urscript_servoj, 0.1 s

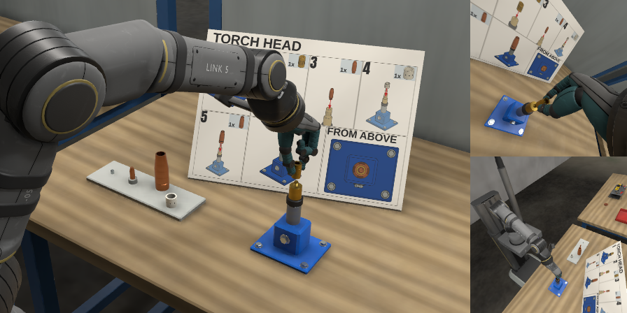R joints 52 20 43 97 -25 32 16, 555 -125 168, 0 -1 -100, 97 -25 0, 3, tips 13 28 105, 13 50 106, 6 37 55. Torso joints 531. Base. Camera -166 -500 660, 71 49 -51, 57 -82 2
servoj([0.9008, 0.3557, 0.7471, 1.6905, -0.4435, 0.5605, 0.2821])
rq_move(245)
set_thumb([0.013, 0.028, 0.105])
set_index([0.013, 0.050, 0.106])
set_middle([0.006, 0.037, 0.055])
set_torso([0.531])
set_base([0.000, 0.000, 0.0000])

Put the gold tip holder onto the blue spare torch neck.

servoj([0.8887, 0.3655, 0.7377, 1.6875, -0.4553, 0.5550, 0.2922])
rq_move(255)
set_thumb([0.013, 0.036, 0.103])
set_index([0.014, 0.042, 0.104])
set_middle([0.005, 0.037, 0.055])
